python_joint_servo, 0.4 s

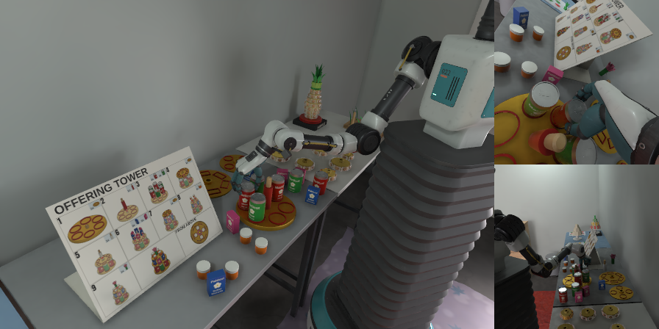R joints 28 -5 73 -2 -64 -5, 603 -184 91, 0 0 -100, 99 11 0, 46, tips 16 16 124, 24 77 126, 6 77 125, -10 43 56, -22 42 51. Torso joints 445. Base. Camera 916 675 721, -29 -81 -50, -95 30 6
arm.servo_j([0.489, -0.089, 1.271, -0.030, -1.112, -0.092])
arm.gripper.move(0.046)
arm.move_thumb(0.016, 0.016, 0.124)
arm.move_index(0.024, 0.077, 0.126)
arm.move_middle(0.006, 0.077, 0.125)
arm.move_ring(-0.010, 0.043, 0.056)
arm.move_little(-0.022, 0.042, 0.051)
torso.move(0.445)
base.move(0.000, 0.000, 0.000)

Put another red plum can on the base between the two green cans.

arm.servo_j([0.487, -0.089, 1.267, -0.031, -1.106, -0.092])
arm.move_thumb(0.016, 0.014, 0.124)
arm.move_index(0.023, 0.077, 0.125)
